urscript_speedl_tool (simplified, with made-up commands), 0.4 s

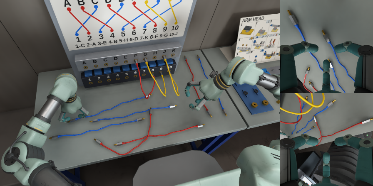R 244 650 409, -45 89 3, 55 30 -77, 43, tips 0 -29 133, 25 15 132, -26 15 133. L -296 784 400, -13 99 -4, -36 -1 93, 42, tips 0 29 132, 26 -14 133, -25 -15 132. Base. Camera 1698, 3 82 57, 100 -3 0

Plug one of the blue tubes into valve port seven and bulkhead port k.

right: speedl(in_tool([0.014, 0.010, 0.008, -0.05, -0.04, 0.11]), a=5)
right: rq_move(178)
right: set_thumb([0.000, 0.000, 0.000])
right: set_index([0.000, 0.000, 0.000])
right: set_middle([0.000, 0.000, 0.000])
left: speedl(in_tool([0.000, 0.000, 0.000, 0.00, 0.00, 0.00]), a=5)
left: rq_move(179)
left: set_thumb([0.000, 0.000, 0.000])
left: set_index([0.000, 0.000, 0.000])
left: set_middle([0.000, 0.000, 0.000])
set_base([0.000, 0.000, 0.000])
